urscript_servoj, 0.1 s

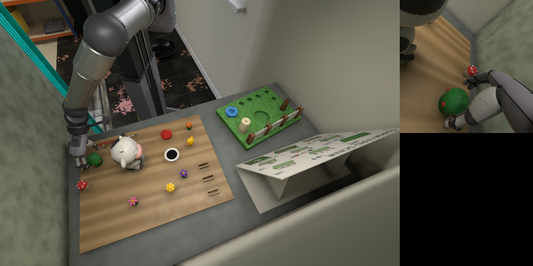R joints 151 71 -99 103 -47 47 58, -65 -590 57, 0 1 -100, 3 -100 -1, 68, tips 12 -1 105, 20 79 106, 6 79 106, -8 33 55. Torso joints 826. Base. Camera 387 -808 702, -9 53 -84, 98 19 1
servoj([2.6291, 1.2307, -1.7305, 1.7965, -0.8257, 0.8283, 1.0043])
rq_move(40)
set_thumb([0.012, -0.001, 0.105])
set_index([0.020, 0.079, 0.106])
set_middle([0.006, 0.079, 0.106])
set_ring([-0.008, 0.033, 0.055])
set_torso([0.826])
set_base([0.000, 0.000, 0.0000])

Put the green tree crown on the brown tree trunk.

servoj([2.6311, 1.2894, -1.6948, 1.7577, -0.7642, 0.8159, 0.9411])
set_middle([0.006, 0.080, 0.106])
set_base([0.000, 0.000, 0.0002])
